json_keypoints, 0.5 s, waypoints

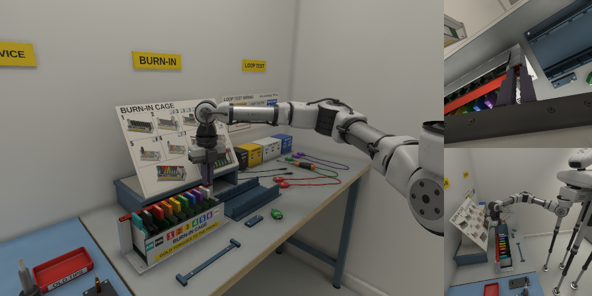R 806 3 982, 0 0 -100, -31 -95 0, 8. Base. Camera 272 482 1311, 67 -68 -29, -71 -70 1
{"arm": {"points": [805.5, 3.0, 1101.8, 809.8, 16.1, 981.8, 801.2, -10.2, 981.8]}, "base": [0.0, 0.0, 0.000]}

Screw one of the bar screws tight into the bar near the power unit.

{"arm": {"points": [805.2, 3.3, 1102.4, 815.1, 3.7, 982.4, 795.2, 2.7, 982.4]}, "base": [0.0, 0.5, 0.000]}
